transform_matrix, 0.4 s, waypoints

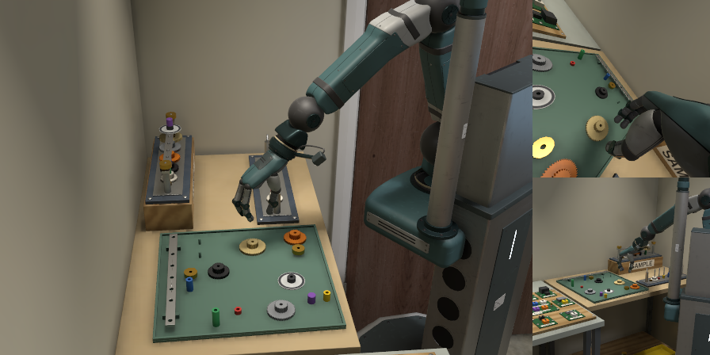R 205 465 886, 0 0 -100, 32 95 0, 34, tips 15 23 124, 24 71 125, 7 71 125. Base. Camera -689 1231 1641, 65 -57 -49, -66 -75 0
matrix: -0.947 0.321 0.003 0.205 0.321 0.947 -0.003 0.465 -0.004 -0.002 -1.000 0.886; gripper: 0.034; thumb: 0.015 0.023 0.124; index: 0.024 0.071 0.125; middle: 0.007 0.071 0.125
base: 0.000 0.000 0.000

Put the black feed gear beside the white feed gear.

matrix: -0.976 0.219 -0.001 0.176 0.219 0.976 0.001 0.593 0.001 0.001 -1.000 0.878; thumb: 0.015 0.022 0.124
